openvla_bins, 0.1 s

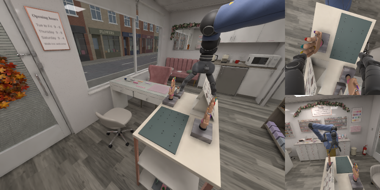R 344 -32 601, 1 89 47, -92 -18 35, 152, tips 0 -92 177, 15 90 178, -15 90 178. Camera 1412, 0 -88 -47

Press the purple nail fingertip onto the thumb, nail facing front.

123 138 138 129 135 132 255 128 128 128 128 128 128 128 128 128
